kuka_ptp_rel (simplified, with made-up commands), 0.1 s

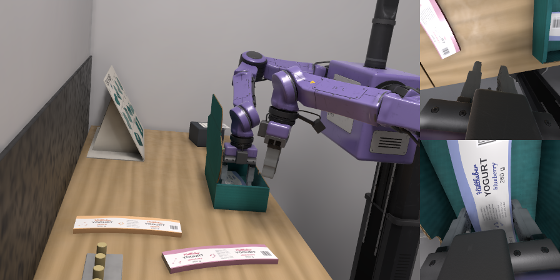R joints 95 13 68 97 -63 -82 18, 426 24 22, 0 0 -100, 100 -2 0, 68. L joints 117 80 69 129 -53 -106 60, 408 297 162, 9 -1 -100, -37 -93 -3, 29. Torso joints 776. Base. Camera 718 1364 507, -14 -96 -25, -99 12 11

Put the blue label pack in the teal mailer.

R: PTP_REL {A1 0.07, A2 -0.17, A3 0.05, A4 -0.25, A5 0.42, A6 -0.24, A7 -0.11}
R: GRIP(80.4)
L: PTP_REL {A1 -1.16, A2 -0.59, A3 -1.01, A4 -4.03, A5 -1.44, A6 1.50, A7 -0.16}
L: GRIP(69.1)
